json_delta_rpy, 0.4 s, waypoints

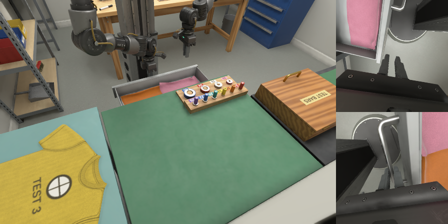R 95 -50 731, 7 -1 -100, 98 -17 7, 12. L 132 178 832, 6 -1 -100, -98 17 -6, 17. Base. Camera 833 -448 1406, -52 38 -76, 56 82 2

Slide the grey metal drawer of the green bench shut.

{"right": {"position": {"x": 24.6, "y": -4.6, "z": -0.6}, "rotation": {"roll": -0.3, "pitch": -2.6, "yaw": -0.1}, "grip": 0.07}, "left": {"position": {"x": -0.2, "y": -0.1, "z": 0.1}}, "base": {"forward": -0.2, "left": 0.0, "turn_left": 0.0}}
